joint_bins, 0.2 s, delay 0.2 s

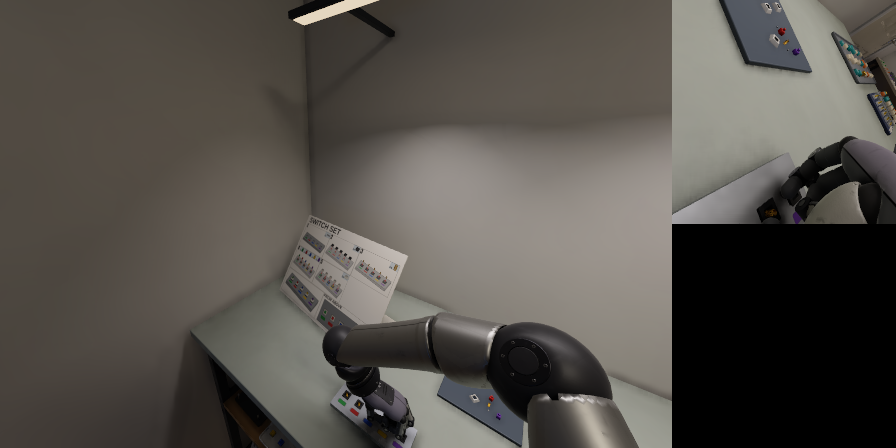R joints 120 8 44 89 -60 -92 161, 454 -72 16, -8 2 -100, -24 -97 0, 10, tips 14 23 90, 15 55 91, 5 36 62, -8 34 56. Torso joints 710. Base. Camera 144 6 562, 93 7 -36, 7 -100 0

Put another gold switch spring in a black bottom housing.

128 128 128 128 128 128 128 9 128 130 128 128 126 128 128 128 128 128 128 128 128 128 128 128
